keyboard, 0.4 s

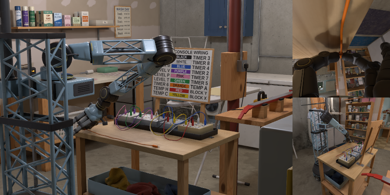R -369 588 2478, -58 76 29, -58 -14 -80, 4, tips 0 -16 157, 30 108 169, 0 11 161, -30 107 171. Base. Camera 607, 0 16 99, 100 1 0

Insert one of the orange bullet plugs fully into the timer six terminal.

> d2 r34 s2 x4 thumb 0 -11 8 index 0 -10 5 middle 0 15 16 ring 0 -7 4
